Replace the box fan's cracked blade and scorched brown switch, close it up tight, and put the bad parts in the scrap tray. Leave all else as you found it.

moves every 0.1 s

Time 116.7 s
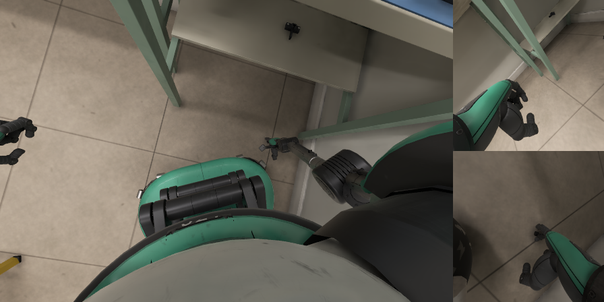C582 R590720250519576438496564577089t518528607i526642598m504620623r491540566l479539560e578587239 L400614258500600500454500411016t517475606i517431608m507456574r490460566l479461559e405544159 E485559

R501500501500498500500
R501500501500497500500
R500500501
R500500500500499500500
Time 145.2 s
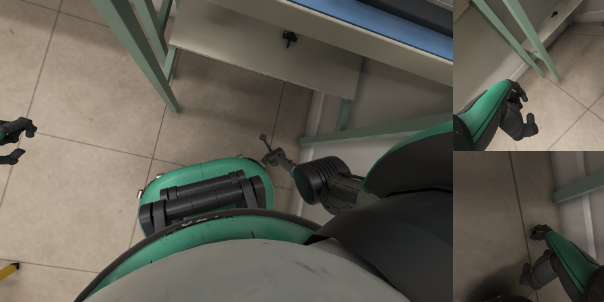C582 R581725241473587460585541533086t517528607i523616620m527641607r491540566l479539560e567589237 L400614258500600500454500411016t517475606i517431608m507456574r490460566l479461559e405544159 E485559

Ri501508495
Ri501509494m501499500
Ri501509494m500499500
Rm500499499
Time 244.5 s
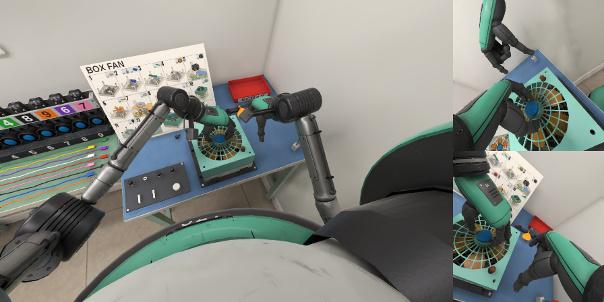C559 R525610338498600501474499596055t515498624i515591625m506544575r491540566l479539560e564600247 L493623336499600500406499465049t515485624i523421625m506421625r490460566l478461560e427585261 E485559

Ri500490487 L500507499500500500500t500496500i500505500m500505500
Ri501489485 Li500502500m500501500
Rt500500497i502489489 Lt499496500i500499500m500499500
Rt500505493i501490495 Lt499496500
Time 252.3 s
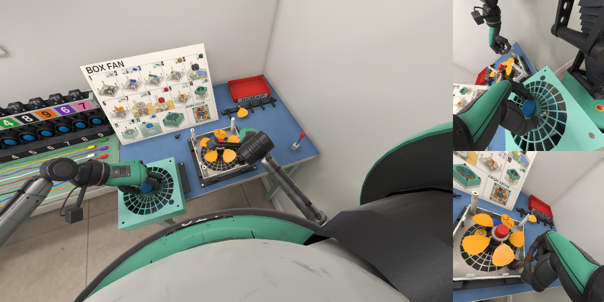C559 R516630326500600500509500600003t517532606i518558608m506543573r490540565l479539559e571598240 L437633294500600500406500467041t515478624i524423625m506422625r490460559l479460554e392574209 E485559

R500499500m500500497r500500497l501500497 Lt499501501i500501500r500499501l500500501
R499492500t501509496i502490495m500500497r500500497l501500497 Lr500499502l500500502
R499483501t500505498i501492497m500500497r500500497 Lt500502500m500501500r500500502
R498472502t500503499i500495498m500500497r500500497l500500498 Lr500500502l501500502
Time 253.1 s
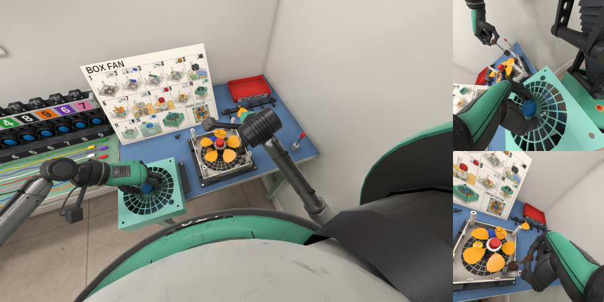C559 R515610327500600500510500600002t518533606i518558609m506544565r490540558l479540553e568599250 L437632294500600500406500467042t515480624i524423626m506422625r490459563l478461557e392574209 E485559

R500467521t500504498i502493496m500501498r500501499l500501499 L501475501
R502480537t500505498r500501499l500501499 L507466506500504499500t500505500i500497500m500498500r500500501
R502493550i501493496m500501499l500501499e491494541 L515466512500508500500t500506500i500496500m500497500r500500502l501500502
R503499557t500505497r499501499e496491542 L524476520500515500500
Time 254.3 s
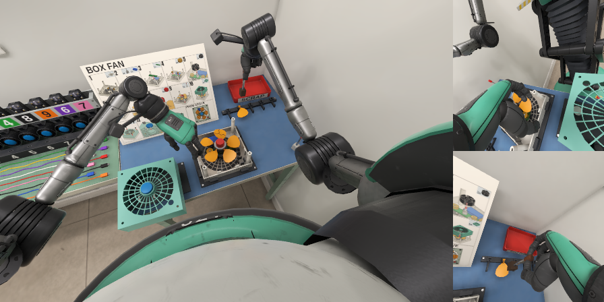C559 R517601390501600499508501600003t518534606i519557609m506545563r490543556l478542551e554583298 L470617321500600499409501541052t515486624i524420625m506420625r490460566l479461559e415579261 E485559

R503505556502501501500e496465534 L537500529501524500500e538475548
R505516551 L534502525501523500500e535468545
R504530543 L530505522501519500500e537471536
R502543527 L524508517501511500500
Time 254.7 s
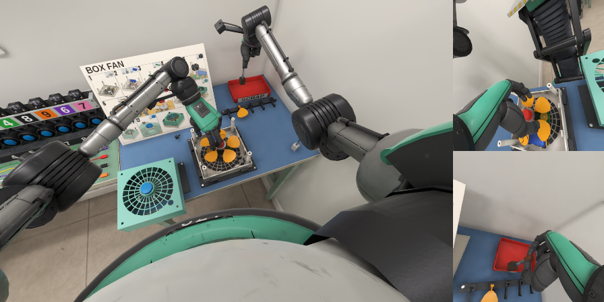C559 R518608412500600499509501600003t518534606i519557609m506545563r490543556l478542551e550568310 L485618332500600500427500569052t515486624i524420625m506420625r490460566l479461559e431567280 E485559

R501550512 L520511511
R500546503501501500500 L517513506e520493507
R501535500 L515512504500500500500e517491507
R501520499 L509508503
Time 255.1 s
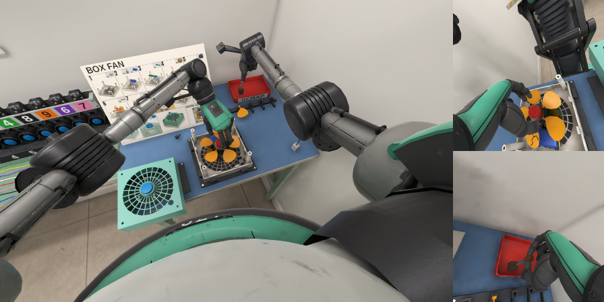C559 R518626415500600499509501600003t518534606i519557609m506545563r490543556l478542551e545565312 L492624336500600500430500571052t515486624i524420625m506420625r490460566l479461559e442563284 E485559

R501508500t500506497i501491494
Rt500503498i501493496m500500499
Rt500502499i501494497
Rm500499500
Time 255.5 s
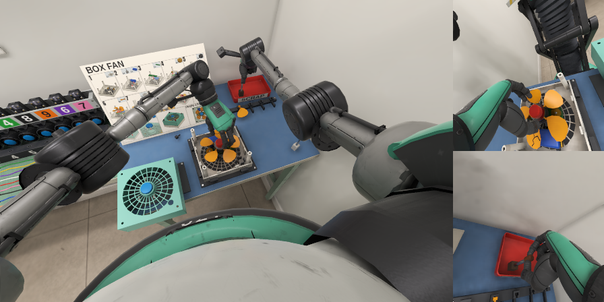C559 R518628415500600500509500600003t518534606i518558609m506545562r490543556l478542551e545564312 L493624337500600500430500571052t515486624i524420625m506420625r490460566l479461559e443563285 E485559

hold
Rm500500501 L500500500
hold
hold
hold
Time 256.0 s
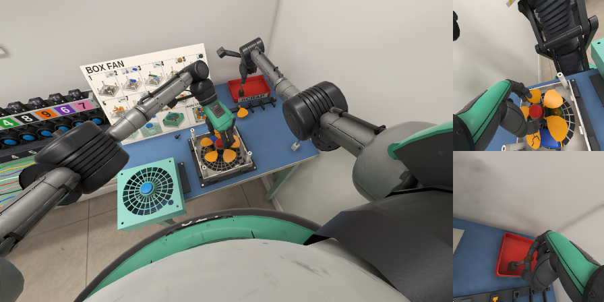C559 R518628415500600500509500600003t518533606i518557609m506545563r490543556l478542551e545565312 L493625337500600500430500571052t515486624i524420625m506420625r490460566l479461559e443563285 E485559

R499503499t499502499i501495497m500500501r500500501 L500505501t500498500i500501500m500501500
R499507499t499501499l501499501 L500510502t500493500i499503500m500503500r500500499l500500499
R498509500m500499502r500499502 L500512502t500499500i500501500m500501500r499500500l500500501e506496502
R498508500i501496497m500499502r500499502l501499502 L500511501t500495500i500503500m500503500r500500499l500500499e503496502
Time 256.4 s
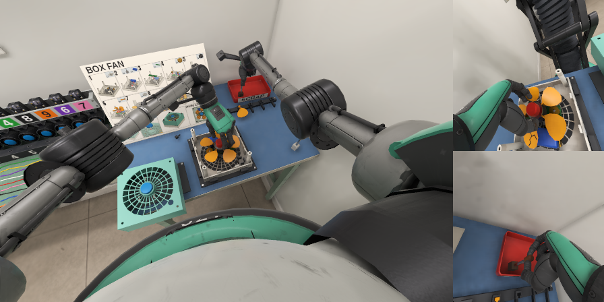C559 R518631415500600500509500600003t517533606i518557609m506544565r490542558l479541552e543564313 L493629337500600500430500571047t515483624i524422625m506421625r490460566l479461559e445562285 E485559

R499505500 L500506500t500501500i500501500m500501500r500500501l500500501e502498501
Rm500500502r500500502 L500502500
Rl500500501
Rl500500501
Rm500500501
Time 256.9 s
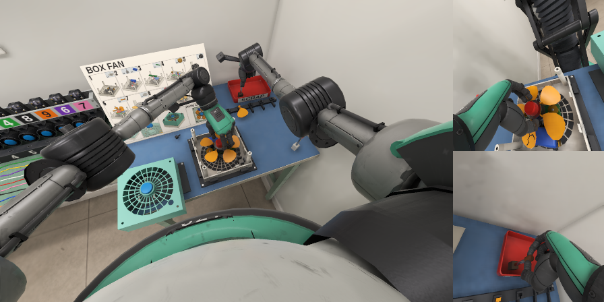C559 R518632415500600500509500600003t517533606i519558608m506544567r490542560l478540554e543563313 L493630338500600500430500571046t515483624i523423625m506423625r490460566l479461560e446562285 E485559

hold
hold
Rt500501500i500498499 L500499499500499500500t500496500i500505500m500505500
Rt501500500i500499500 L501499499
Rt500499500i500501500 Lt500496500i500505500m500505500e497497501
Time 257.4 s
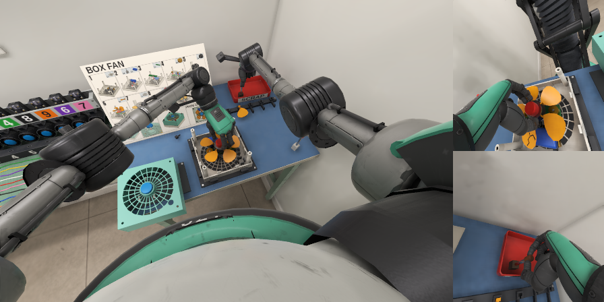C559 R518632415500600500509500600003t518533607i518558609m506544568r490542560l478540554e543563313 L493630337500600500429500570038t515480624i523427625m506427625r490460566l479461560e445562285 E485559

Rt500498500i500502500 Lt500496500i500505500m500505500
Rt500497500i500502499 L499500500500499500500t500496500i500505500m500505500
R500497500t500497500i500503500 Lt500496500i500505500m500505500e497498501
R500485500t499492500i499509500m500500502r500500502l500500502 Lt500496500i500501500m500505500
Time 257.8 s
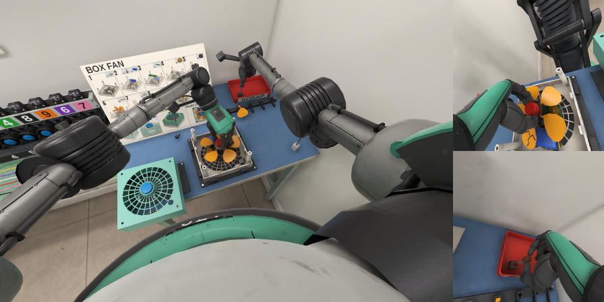C559 R518631415500600500509500600009t518529607i518562608m506544568r490542560l478540554e543563313 L493630337500600500428500570029t515476624i524431626m506432626r490460566l479461560e444561286 E485559

R501473498t499494500i499509500m500500504r500498503l501499503 L500499500500496500500t500496500i500499500m500500499e492497501
R510470488500502500500i499506499m500500505r500498503l501499504 L499500500500478500500t500496500m500499499e468505494
R521473478500504500500r500499503 L499500500500459500500t500494499i500505499m500505499r500500499l500500499
R529482469500505500500m500500502l500500502 L499500498500448500500t501482495i499513497m500513497r500500497l500500498
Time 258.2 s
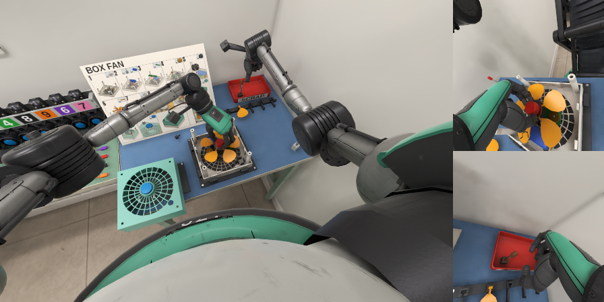C559 R524619409500600501513499599018t517524607i517570608m506544573r490540564l479539559e552572307 L493630337499600500407499536025t515472624i524432626m506432626r490460566l479461559e432563283 E485559

R533489464500506500500m500500501r500500502 L499500497500445499500t503471489i498519494m499518493l501500497e445513472
R533494465499506500500m500500501 L499500497500447499500t505468487i497518494m499518492r500500497
R530496469499506500500 L500500497500452499500t506468487i497519494m499520492r500500497l501499497e466500481
R528497472499506500500 L500500497500456499500r500500497
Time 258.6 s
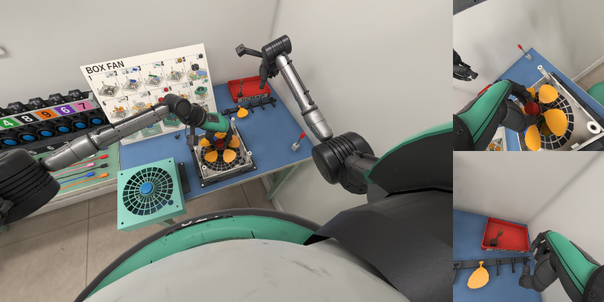C559 R537616395500600501522499597018t517524606i517570608m506544574r490540566l479539559e564583296 L493630337499600500407499464022t513471624i525434625m505434625r490460562l479460556e413566273 E485559

R528497472499505500500 L500500497499457499500t507468486r500500497l500500498
R527496472499505500500 L500500497499457499500r500500497l500500498
R528496471499506500500 L501500497500456500500
R532495467500506500500 L501500498500450500500m501519491r500499498l500499498
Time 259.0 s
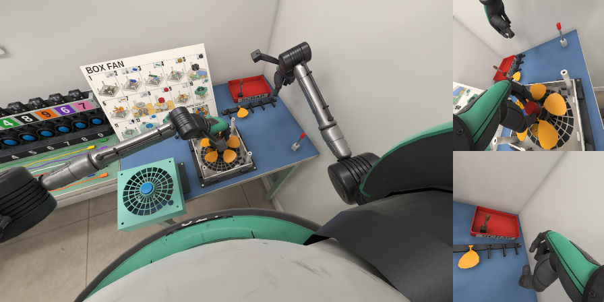C559 R549615383500600500530500595018t517524606i517570608m506544574r490540566l479539559e574588285 L493630336500600500447500415022t515470624i525433626m505434626r490460559l479460553e411571267 E485559

R534495465500506499500e527506470 L501499498500443500500
R530496470499506499500 L501499499500439500500
R522497478499505500500 L502499499499439500500t505469487i496520493r499499498l500499499e551522502
R511499489 L502499500499439500500
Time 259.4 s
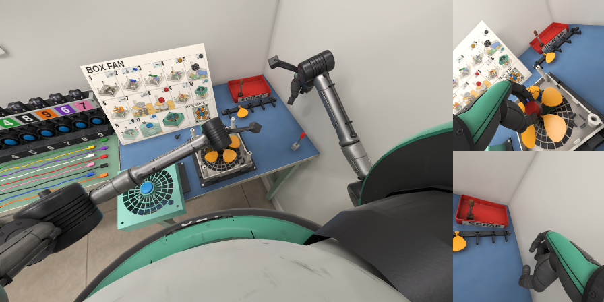C559 R561613372500600501538499593018t517524606i517570608m506544574r490540566l479539559e582590275 L493630336501600500531500405022t516471624i525434626m506434625r490459557l478459552e426582265 E485559

R504500497 L502499501499439501500e562507508
L502500500499440501500t505467486m499518492r500498499e557491519
L502499500499446501500e544478526
L501499500499466501500
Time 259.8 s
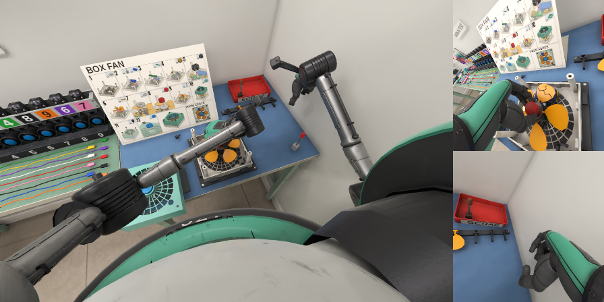C559 R561613372500600500538500593018t517524606i517570608m506544574r490540566l479539559e583590274 L494630337500600500590500456022t515472624i525434625m506435625r490457556l478458551e448580272 E485559

R499500500
Lt505471488i496517494m500516493l500500499
Lt504474490i497515495m500514494
Lt503477492i497514496m500513495
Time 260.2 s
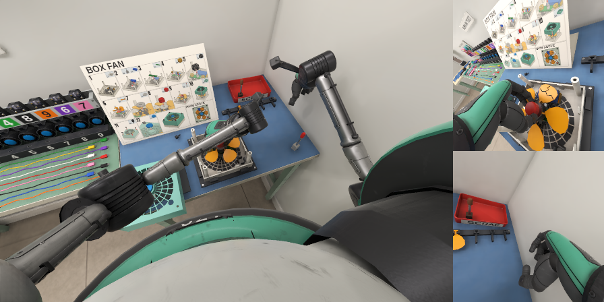C559 R561613372500600500538500593018t517524606i517570608m506544574r490540566l479539559e583590274 L494630336500600500592500460023t516472624i524434626m506435625r490457556l478458551e452579273 E485559

hold
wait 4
R501500499
hold
hold
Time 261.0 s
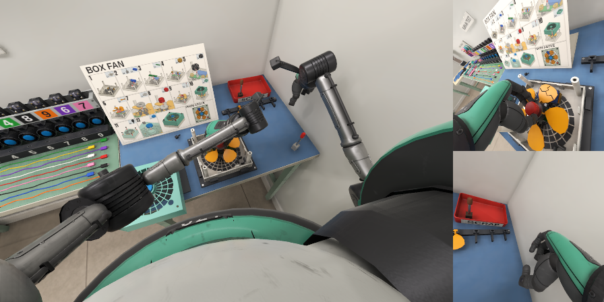C559 R561613372500600500538500593018t517524606i517570608m506544574r490540566l479539559e583590274 L494630336500600500592500460023t516472624i524433626m506435625r490457556l478458551e452579273 E485559

Li498514496m500511496
L501499500t501489497i499507498m500506498e498496504
L502499500t500501500i500499500m500501500e497494505
Lm500499500e497495505
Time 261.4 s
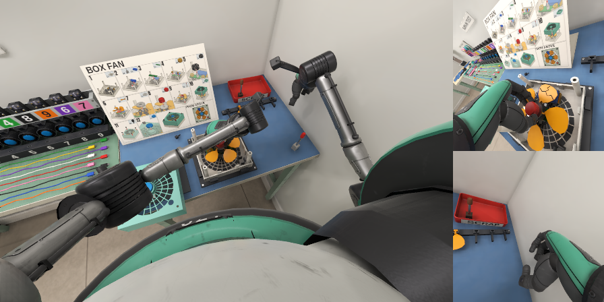C559 R561613372500600500538500593018t517524606i517570608m506544574r490540566l479539559e583590274 L494630337500600500592500461026t516474624i524432626m505434626r490457556l478458551e451577274 E485559

L501499500500505499500t500502500i500499500m500499500e492495505
L501499500500525499500t500502500i500499500m500498500e471495504
L500499500501546500500t500503500i500498500m500498500
L499501499501556500500t500505500i499495499m501496499r500501502l500501501e442492498
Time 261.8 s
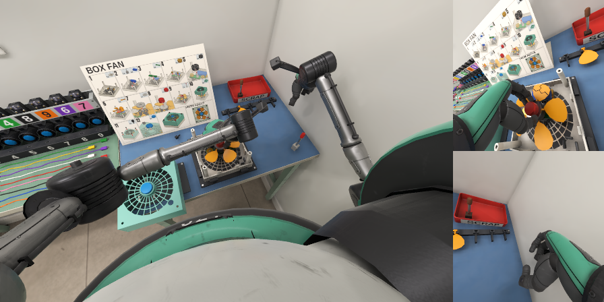C559 R561613372500600500538500593018t517524606i517570608m506544574r490540566l479539559e583590274 L494630337500600500565500424031t516476624i524429626m505430626r490457556l478459551e440576275 E485559

L499501498500559500500t499504500i500496499m501496498r500502506l501502505
L498500498500560500500t499502500i500499500m501497499r500501504l501501504e444481495
L498500499501559500500m500499500r500503504l501501506
L498500499501558499500r500502504e459472498
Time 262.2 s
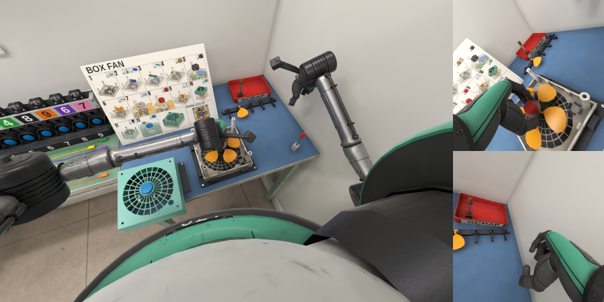C559 R561613372500600500538500593018t517524606i517570608m506544574r490540566l479539559e583590274 L494630336499600500483500401037t515479624i524427626m506426625r490460562l479461557e417568274 E485559

L498500499500556499500m500501500l500501504
L498499500500548499500r500500502l500500502
L499499501500540499500r500500502
L499499501500535499500m500503500r500499501
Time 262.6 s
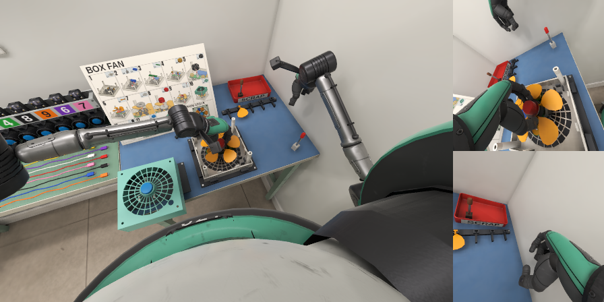C559 R561613372500600500538500593018t517524606i517570608m506544574r490540566l479539559e583590274 L493630336499600500425500434038t515479624i524427626m506426625r490461565l478461559e409556276 E485559

L499499502500533499500r500499501
L499499502500533500500
L500499502500533500500
L501499501500534499500
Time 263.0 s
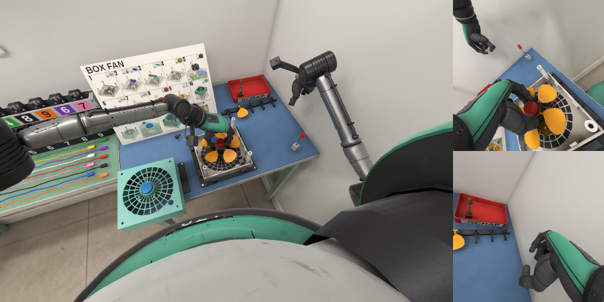C559 R561613372500600500538500593018t517524606i517570608m506544574r490540566l479539559e583590274 L493630337500600500403500477036t515479624i524427626m506428625r490460566l478461560e412553280 E485559

L500499501500540499500e526520505
L500499502500549500500
L501499501500553500500
L501499501501554500500
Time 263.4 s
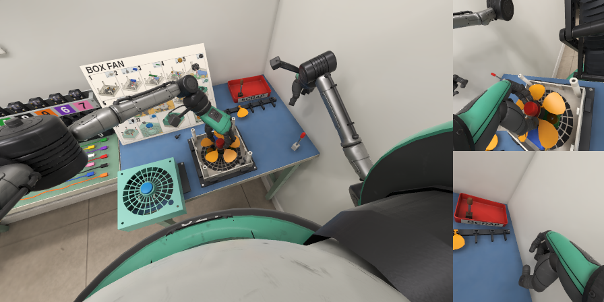C559 R561613372500600500538500593018t517524606i517570608m506544574r490540566l479539559e583590274 L493630337501600500411501546036t515479624i524427626m506429625r490460566l478461560e428558284 E485559

L501499501501545500500m500499500
L501498500500524500500
hold
hold
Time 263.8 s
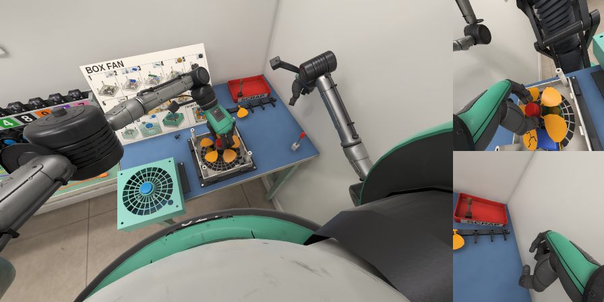C559 R561613372500600500538500593018t517524606i517570608m506544574r490540566l479539559e583590274 L493629337501600499429501571037t515479624i524427626m506428625r490460566l478461560e443556288 E485559

L498500500501500501500
hold
hold
Lt500496500i500506500m500505500
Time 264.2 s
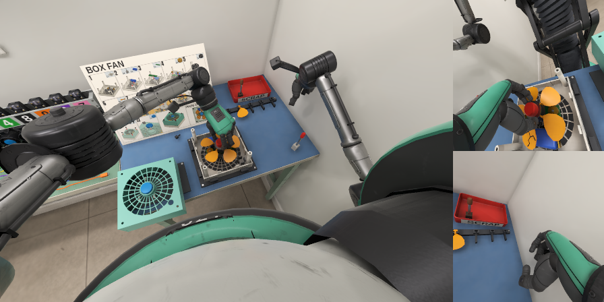C559 R561613372500600500538500593018t517524606i517570608m506544574r490540566l479539559e583590274 L493629337501600500429500571036t515479624i524428626m506428625r490460566l478461560e443556288 E485559

L500500501
L500500501500499500500t500496500i500506500m500505500
L500500500t500496501i500501500m500501500
Lt500497500
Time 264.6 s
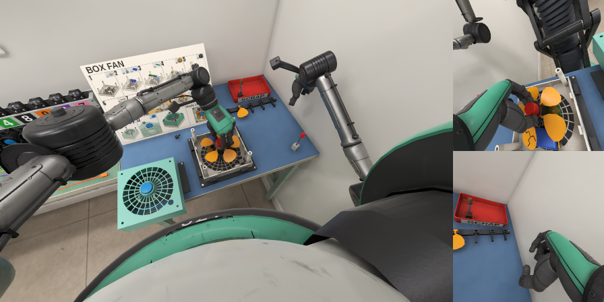C559 R561613372500600500538500593018t517524606i517570608m506544574r490540566l479539559e583590274 L493629337501600500429500570028t515474625i524432626m506431626r490460566l478461560e443556288 E485559

L499500500500495500500t500500499i500503499m500502499
L499500500500477500500t501490497i499509498m500507498r500500499l500500499e466503495
L499500500500457500500t502480494i498514496m500512496r500500497l501500497
L498500498500447500500t503473491i497516495m499514494
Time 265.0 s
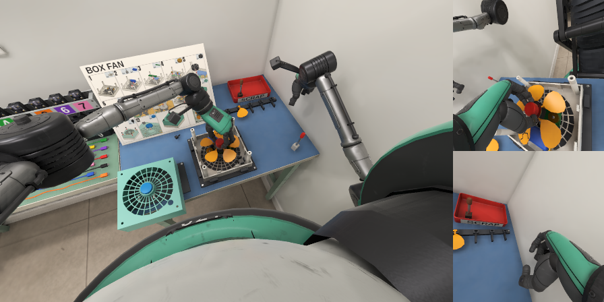C559 R561613372500600500538500593018t517524606i517570608m506544574r490540566l479539559e583590274 L493630337499600500406499535024t515473624i524434625m506433625r490460564l479461558e430557285 E485559

L498500497500445500500r500500497l501499497e444499480
L499500497499451499500t504474491m499514495r500500497
L499501498500459499500m500514495l500500498
L499501498500463500500r500500497l500500498
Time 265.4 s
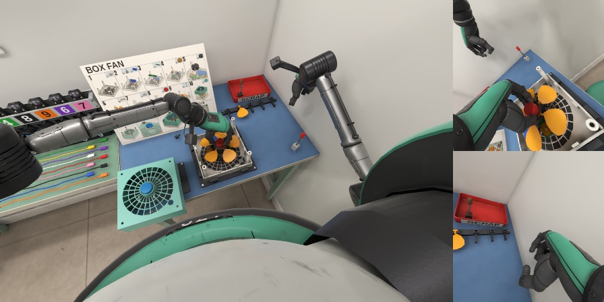C559 R561613372500600500538500593018t517524606i517570608m506544574r490540566l479539559e583590274 L493630337499600500405500468024t514472624i523434625m506433625r490460560l479460555e412556279 E485559

L499501497500464500500l500500498e486495493
L499501497499465499500r500499497l500499498
L499501497499465499500
L500501497500464500500
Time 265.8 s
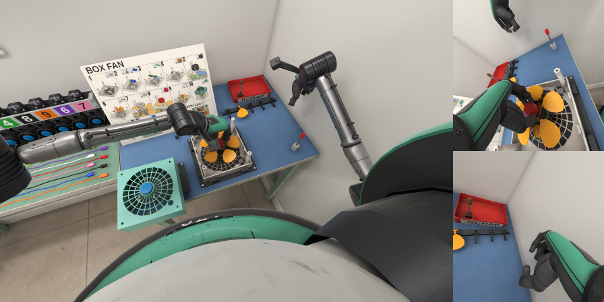C559 R561613372500600500538500593018t517524606i517570608m506544574r490540566l479539559e583590274 L493630336501600500433500426023t513471623i524434625m506432625r490459557l479459552e408557275 E485559

L500500498500455501500t506475491i498516495m500516494r499499499l500499498
L500500498499445501500
L501500499500440500500e534531499
L501499499500440500500r500498499
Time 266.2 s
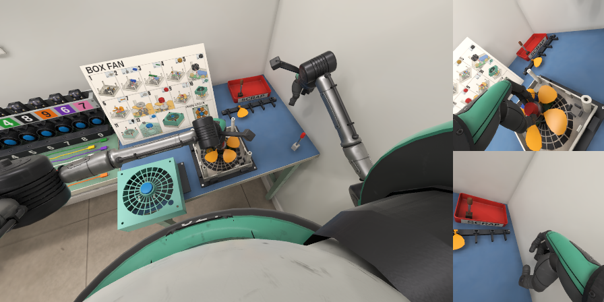C559 R561613372500600500538500593018t517524606i517570608m506544574r490540566l479539559e583590274 L494630337501600500505500400024t515472624i524434626m506433625r490458557l478458551e417569273 E485559

L501499500499440500500
L502499500499439501500e560515505
L502499499499439501500e560502510
L502500499499442501500e553487517
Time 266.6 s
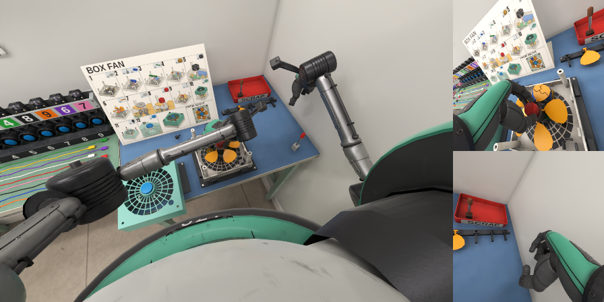C559 R561613372500600500538500593018t517524606i517570608m506544574r490540566l479539559e583590274 L494630337501600500580499441024t515472624i524434625m506433625r490457556l478458551e440576275 E485559

L502499498499462501500e534485514
L502499498499485501500
hold
hold
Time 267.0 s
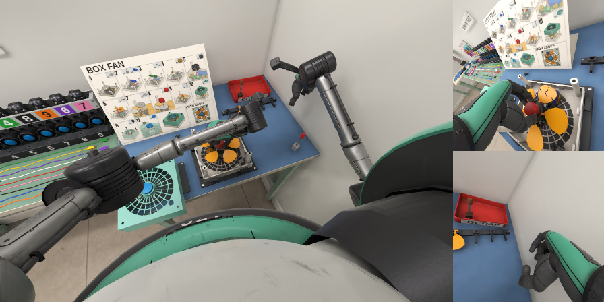C559 R561613372500600500538500593018t517524606i517570608m506544574r490540566l479539559e583590274 L494630337500600500592500461024t516472624i524434626m506433625r490457556l478458551e448572279 E485559

Lt503479493i498512496m499511495
L502499499500501500500t501492498i499505499m500504499e498496504
Lt499500500i500499500m500499500e497494505
L501499498500505500500t500501500
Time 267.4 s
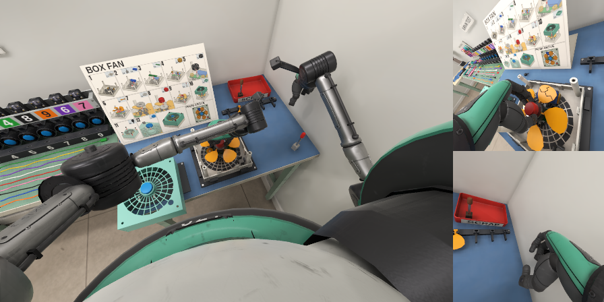C559 R561613372500600500538500593018t517524606i517570608m506544574r490540566l479539559e583590274 L494629337500600501591500460027t515473624i524432626m506431626r490457556l478458551e448570280 E485559

L501500499500524500500t500502500i500499500m500499500e476494503
L500500499500546500500t500503500i500499500m500499500
L499500498500557500500t500505500i500496500m500496500r500501501l500500501
L499500498500559500500i499496499m500496499r500502503l500501504
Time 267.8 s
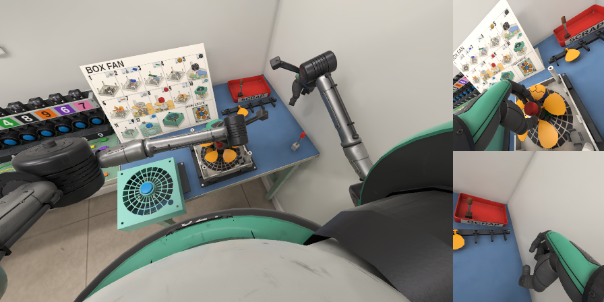C559 R561613372500600500538500593018t517524606i517570608m506544574r490540566l479539559e583590274 L494630337500600500547500411034t515477624i524429626m506428626r490457557l478458551e432567280 E485559

L498500498500559500500m500498499r500503504l501503504
L498500499500559500500m500501500r500501506l500501504e453477493
L498500499500559499500m500501500r500501504l500500502
L498501499500557499500i500501500l500500502e473467501
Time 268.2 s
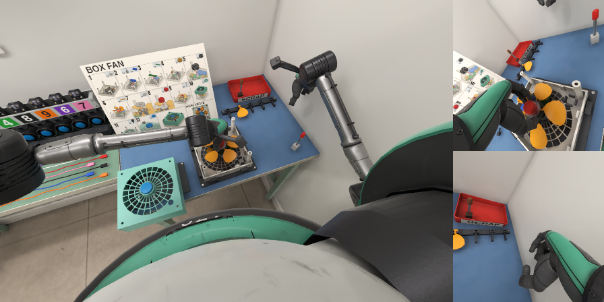C559 R561613372500600500538500593018t517524606i517570608m506544574r490540566l479539559e583590274 L493630336499600499462499408037t516479624i523427625m506426625r490460563l478460556e413558278 E485559

L499500500500547499500r500500502
L499499501500535499500m500502500r500500502l501500502
L499500500500529499500r500500502
L499500501500528499500r500500502l500500502
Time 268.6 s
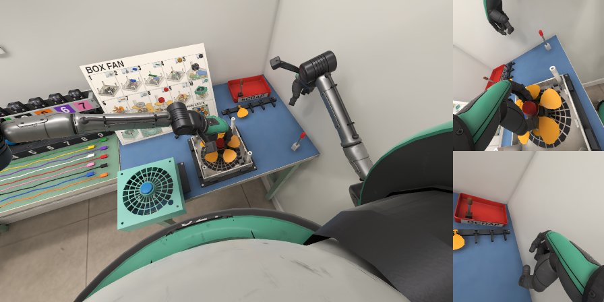C559 R561613372500600500538500593018t517524606i517570608m506544574r490540566l479539559e583590274 L493630336500600500420500440037t516479624i523428625m506426626r490460565l479460558e410546281 E485559

L499499502500527500500t499500500m500503499
L499498502500527500500l500500501
L500498501500527500500e504524495
L501499500500528499500m501501500e507532493
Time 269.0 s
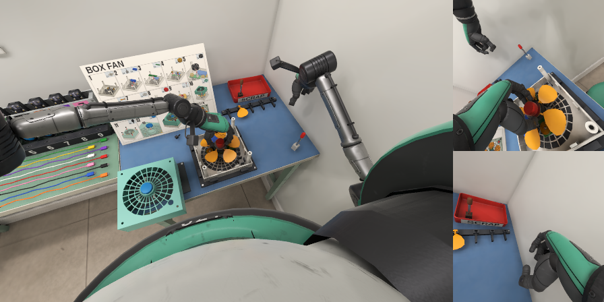C559 R561613372500600500538500593018t517524606i517570608m506544574r490540566l479539559e583590274 L493629337500600500403500475036t515479624i523428625m506428625r490460566l478460559e412547282 E485559

L500499500501533499500e516532496
L500499502501544500500l501501500
L500499502501553500500m500499500
L501500502500556500500
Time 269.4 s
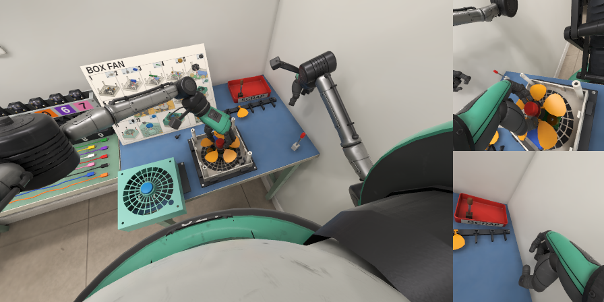C559 R561613372500600500538500593018t517524606i517570608m506544574r490540566l479539559e583590274 L493630337501600500409501541036t515479624i523428625m507428625r490460566l479461559e425557284 E485559

L501499501500550500500
L501498500500530500500
L500499500501511501500
L498500500
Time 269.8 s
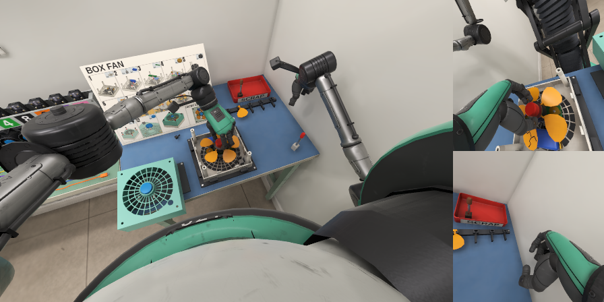C559 R561613372500600500538500593018t517524606i517570608m506544574r490540566l479539559e583590274 L493629337501600500430501571036t515479624i523428625m507428625r490460566l479461559e443556288 E485559

hold
Lt500498500i500502500m500503500
Lt500496500i500504500m500505500
L500500500500499501500
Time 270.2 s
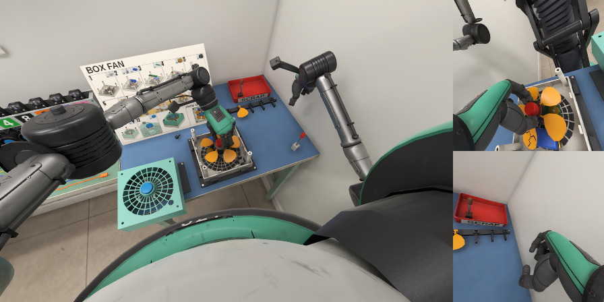C559 R561613372500600500538500593018t517524606i517570608m506544574r490540566l479539559e583590274 L493629337501600500429500571030t515476624i523431625m507431625r490460566l479461559e443555288 E485559

Lt500497500i500504500m500505500
L499500500500499500500t500497500i500504500m499499500
hold
L499500500500494500500t501496499i500502499m500504498
